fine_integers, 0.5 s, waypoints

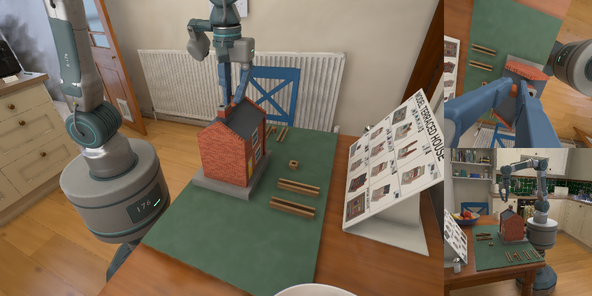R 437 190 1092, -3 -1 -100, -99 -16 4, 12. Base. Camera 774 -278 1341, -52 63 -57, 81 58 -9
43747,18956,109190,23700,-20116,-279,1246,0,0,0

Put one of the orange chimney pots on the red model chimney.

39184,19640,108577,23669,-20092,-408,687,4,0,0
